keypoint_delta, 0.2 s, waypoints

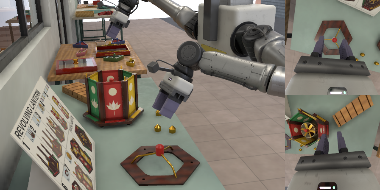R -148 227 1414, -50 85 -16, -30 0 95, 27. L 47 354 838, -50 84 -21, -31 4 95, 46. Base. Camera 548, -1 35 94, 100 3 0

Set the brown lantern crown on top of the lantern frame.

R500500500499500499500500500 L494545506498498465530502481 B499500500
